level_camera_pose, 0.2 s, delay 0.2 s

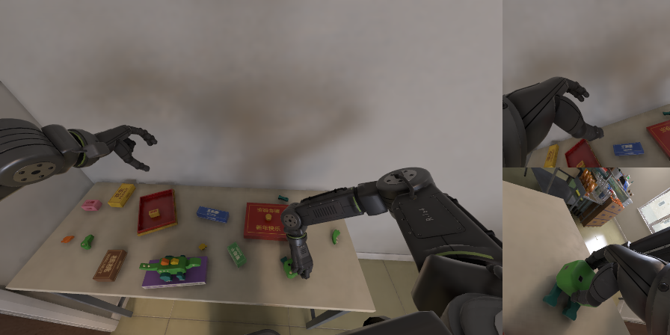R 168 696 225, -11 99 -2, 40 3 -92, 43, tips 12 8 104, 20 63 105, 5 64 104, -9 32 88, -19 36 84. L -245 282 335, 36 88 30, 9 28 -96, 60, tips 13 -3 104, 20 -76 105, 5 -76 105, -8 -34 55, -18 -33 50. Base. Camera 745, 0 70 72, 100 0 0
R542674306489599498540503408043t500500500i500500500m500500500r500500500l500500500 L439571334536588530509528404060t500500500i500500500m500500500r500500500l500500500 B500500500

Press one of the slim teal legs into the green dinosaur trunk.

R538659308482598507546515413028t504543486i498479494m500479493r502496495 L441574333542587524513521403062t500501500i500499500
